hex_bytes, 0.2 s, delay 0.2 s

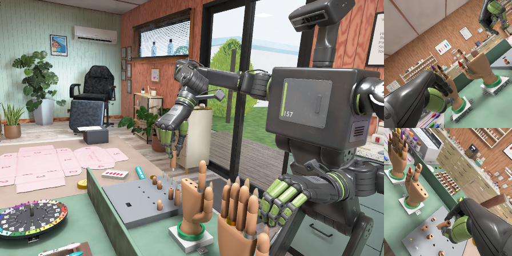R -40 224 688, 0 100 -1, -61 -1 -80, 4, tips 15 32 124, 16 59 125, 7 44 65, -9 41 57, -21 41 52. L 173 278 466, -63 75 -20, 71 66 24, 8, tips 15 -36 124, 21 -58 125, 4 -58 125, -12 -58 122, -28 -60 109. Camera 1218, 1 21 98, 100 -6 0

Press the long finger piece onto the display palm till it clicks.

9D890275C800800800FFF8008008008008008008008008008008008007FD8087F47FC8027FF800800800EBE800800800800800800800800800800800800800800800
